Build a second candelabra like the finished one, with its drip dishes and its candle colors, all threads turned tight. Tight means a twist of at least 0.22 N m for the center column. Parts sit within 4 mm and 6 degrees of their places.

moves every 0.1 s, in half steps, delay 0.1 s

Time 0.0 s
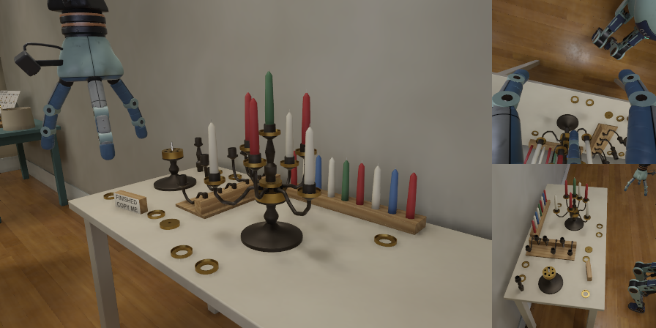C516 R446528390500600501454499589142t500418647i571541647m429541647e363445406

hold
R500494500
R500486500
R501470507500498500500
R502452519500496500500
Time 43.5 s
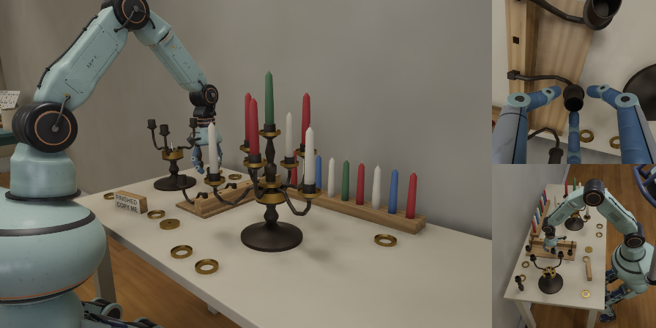C516 R468590563504600495453506588046t500469646i527516646m473516646e420467523

hold
Rt500504500i496498500m504498500
hold
Rt500504500i496498500
Rt500504500i496498500m504498500
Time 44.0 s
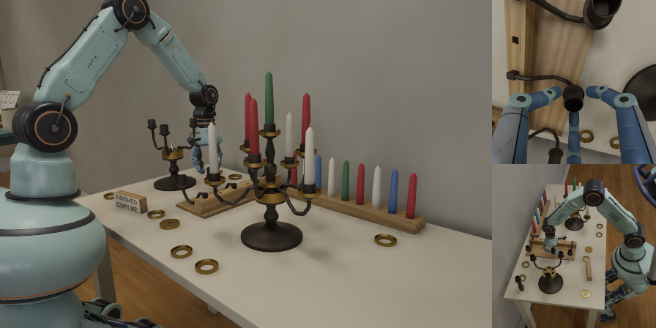C516 R468590563504600495453506588040t500472646i524514646m476514646e420467523

Rt500504500i496498500m504498500
Rt500504500i496498500m504498500
Rt500504500i496498500m504498500
Rt500504500i496497500m504498500
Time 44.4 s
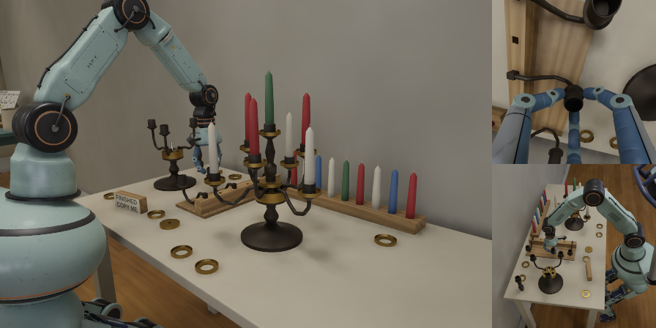C516 R468590563504600495453506588031t500477646i520512646m480512646e420467523

Rt500504500i496497500m504498500
Rt500499500i499499500m504497500
Rt500501500m500499500
Rt500506498i492495497m506496497
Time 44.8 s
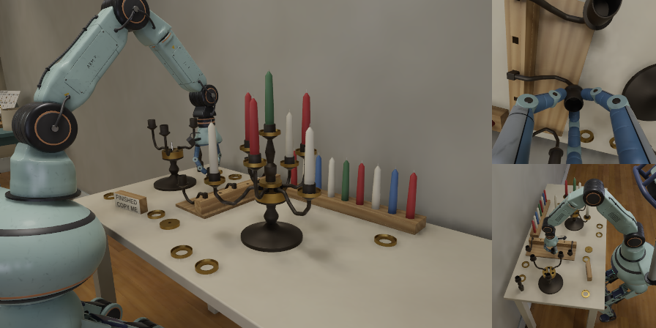C516 R468590563504600495453506588024t500479647i517510647m483510646e420467523

Rt500512495i486492493m512493493
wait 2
R500492500
R498482501
R498466501i487492493m512493494
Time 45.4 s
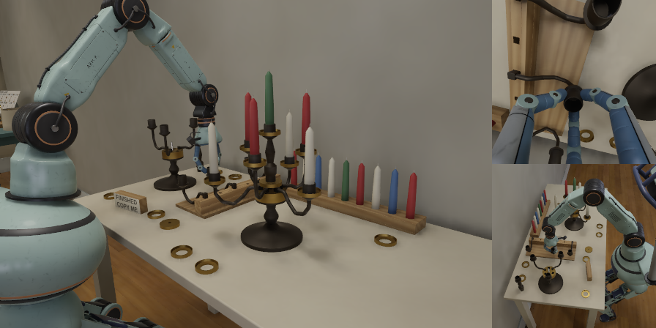C516 R468589562504600495453506588023t500478647i516509646m484509646e420466523

R497456502t500513494i486492493m514494493
R497460502t500515493i485491491m515493492
R500472503i484491491m516492491
R501484502t500511496i489493495m511495495
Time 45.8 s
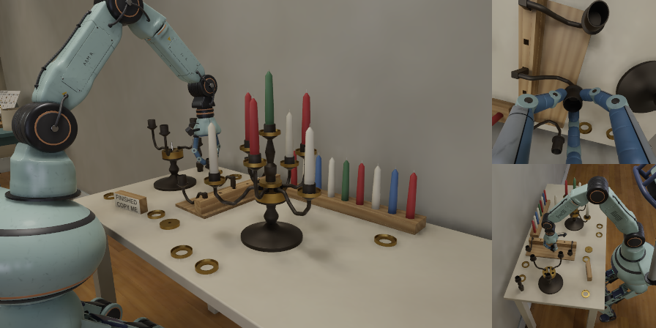C516 R467582563504600495452506588023t500479646i516509646m484509646e417463521

Ri488493494m511494494
R500498500t500513495i487492493m513493494
Rt500514493i485491491m515492492
R500498500t500515493i484490491m516492492
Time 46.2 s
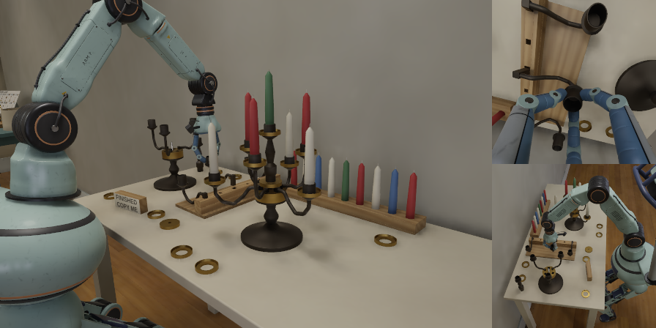C516 R467580563504600495452506588023t500479647i516509646m484509646e417462520

R500492500
R497484502499502498500
R490472510499504498500
R481460521500508500500
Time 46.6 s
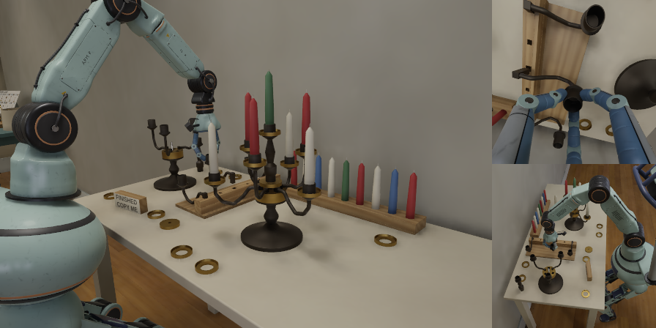C516 R466577564504600495454507588023t500479647i516509646m484509646e415461519

R467446536500514500500
R453436550500518500500
R443432563500522500500
R437432568500526500500
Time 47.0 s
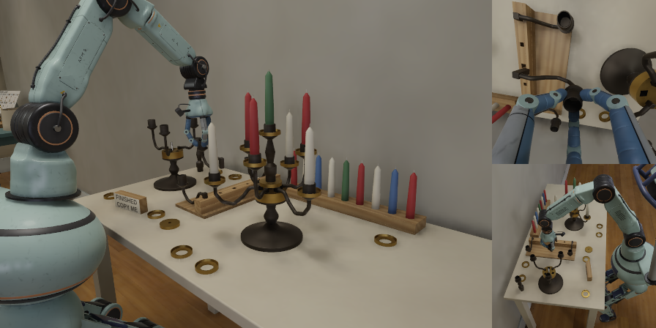C516 R457564574504600495466506594023t500479647i516509646m484509646e409458518

R433428574500528500500
R433430574500528500500
R433432574500526503500
R435434575500526503500
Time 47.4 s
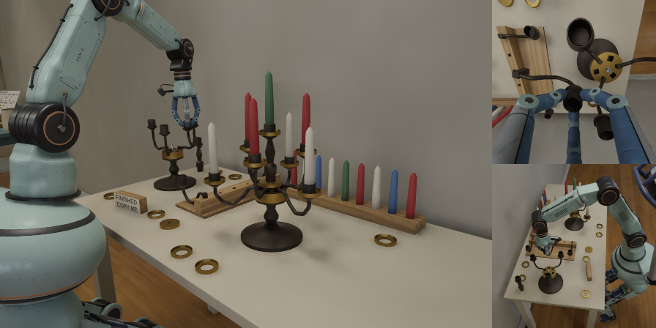C516 R442549590502600494486507599023t500479647i516509646m484509646e403458521

R440448579500526500500
R445464582500526500500
R459492589500528500500
R472518596500528500500
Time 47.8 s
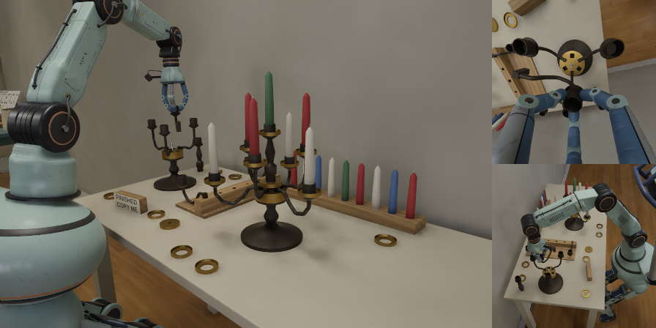C516 R431541608501600493506507600023t500479647i516509646m484509646e401464532

R487542595501526502500
R497554587501522502500
R502558570500518500500
R504556556500514500500
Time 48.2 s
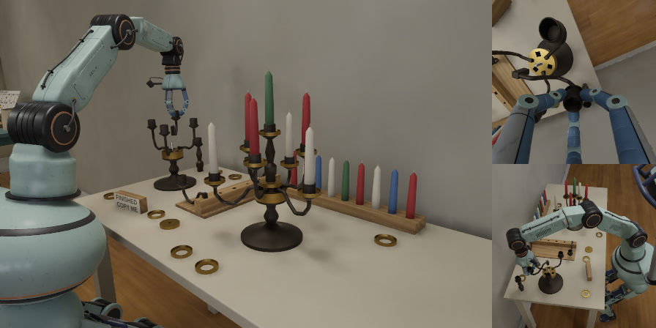C516 R429551627499600492523508597023t500479647i516509646m484509646e403483549

R503544533502508499500
R501534514502504499500
R501520504
R501512502
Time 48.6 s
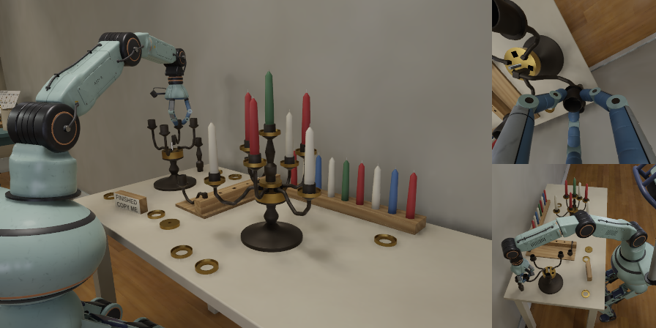C516 R429559631499600492527508596023t500479647i516509646m484509646e404490553

Rt500515493i485490492m515491492
hold
hold
R499500498
hold
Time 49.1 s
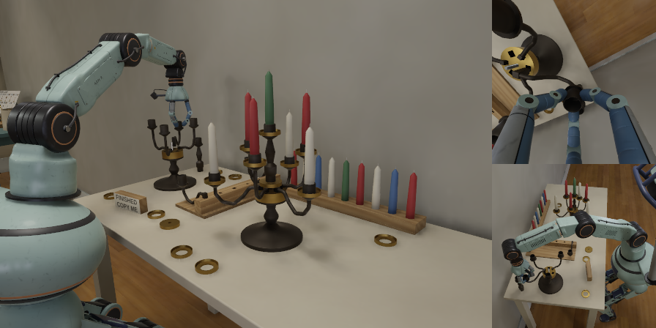C516 R429560631499600493527507596023t500479647i516509646m484509646e404490553

R498500497
R496502495
R496506498
R497508500
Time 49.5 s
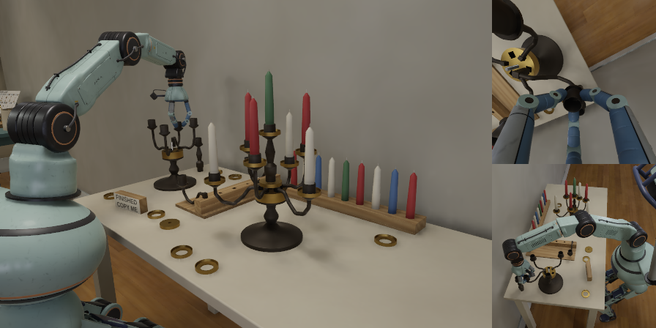C516 R429560631499600493527507596023t500479647i516509646m484509646e404489553

R499508498
R499506498
R500504500
R503504500
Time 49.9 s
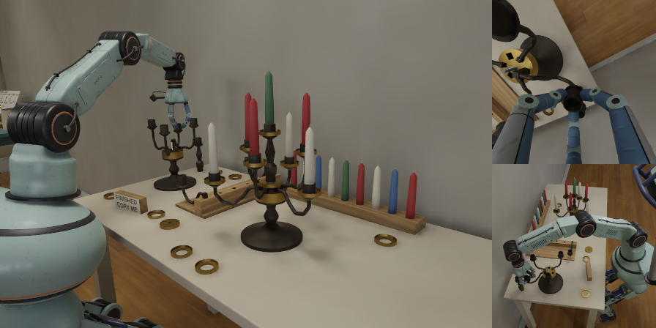C516 R428562631499600493527507596023t500479647i516509646m484509646e404489553

R503504500
R499506498
R499508498
R499508498
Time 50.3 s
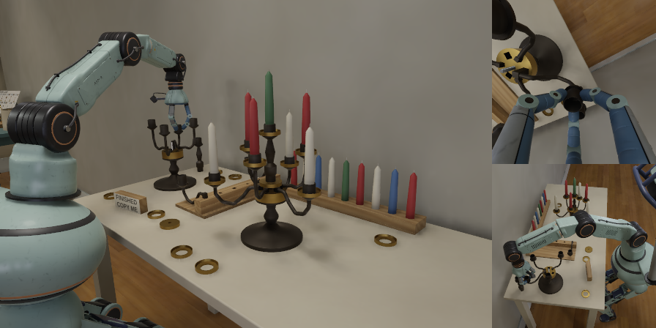C516 R429564631499600493527507596023t500479647i516509646m484509646e404489553

R499510498
R500510500
R500510500t500516492i486489492
R500510500
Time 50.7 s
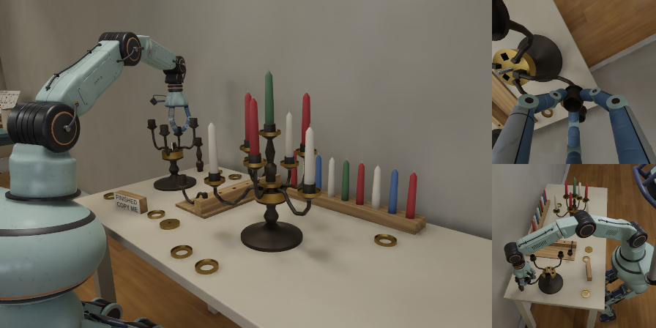C516 R428566631499600493527507596023t500479646i516509646m484509646e404490553

R500510500
R500510500
hold
hold
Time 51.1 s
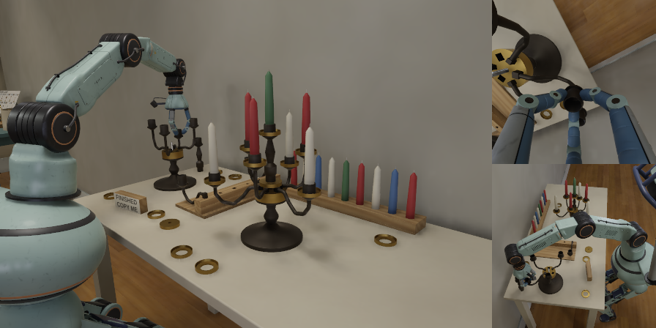C516 R428568631499600493527507596023t500480646i517509646m484509646e404490554

hold
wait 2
R500498497
hold
hold
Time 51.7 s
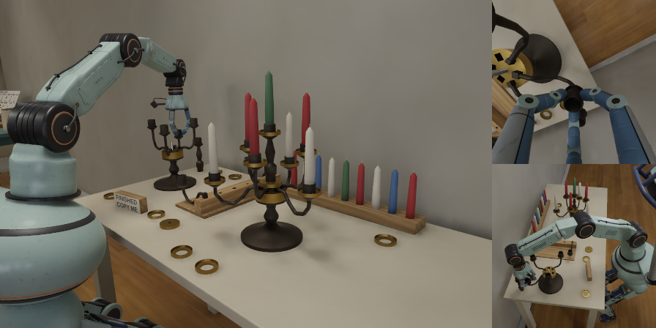C516 R428568631499600493527507596023t500480646i517509646m484509646e404490554

R499500498498500501500
hold
R500502497500500500500t500512495i489492495m511493495
R500500497t500504498i496497498m504497498
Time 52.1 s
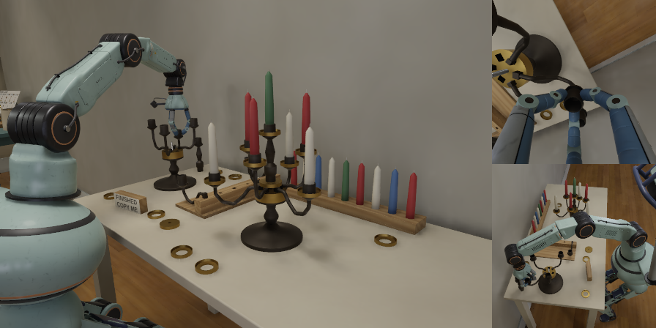C516 R428568631499600493527507596023t500480646i517509646m484509646e404490553

Rt500499500i501500500m499500500
Rt500496500i502501500m497501500
Rt500494500i504501500m496502500
Rt500493500i506503499m493503500
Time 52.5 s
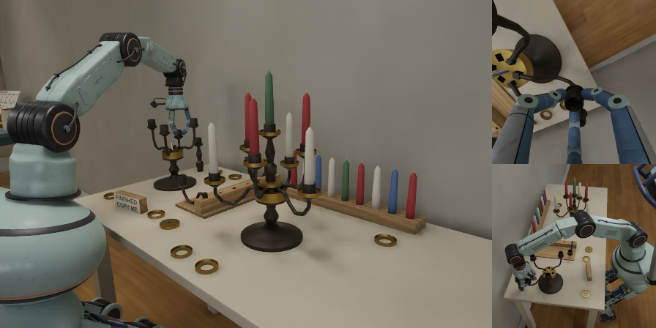C516 R428568631499600493527507596028t500477646i520512647m482511646e404490553

Ri506503499m493504500
Rt500498500i504502500m495502500
Rt500497500i503502500m496502500
R500492500
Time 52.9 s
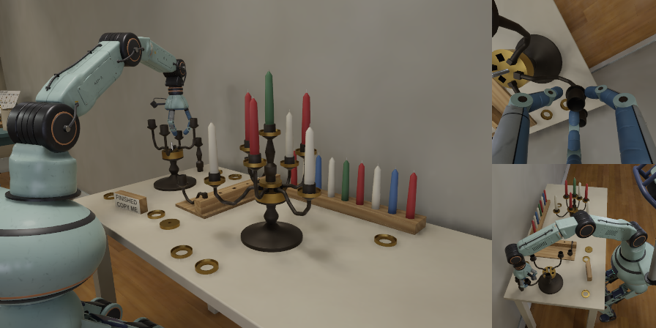C516 R428568630499600493527507596041t500472646i525514646m475514646e404490553

R501482502
R506470501500498500500
R514464502501496502500
R532464502501490502500
